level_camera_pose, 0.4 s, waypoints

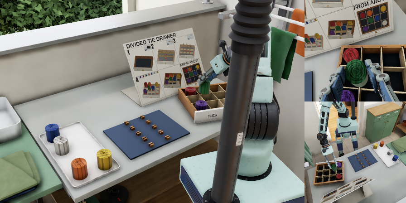R 246 663 1308, -35 76 54, 84 0 55, 45. Base. Camera 816, 1 51 86, 100 -1 0
R562666577465576554584500555045 B500500500

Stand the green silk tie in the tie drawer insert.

R569669580467576556586500552042
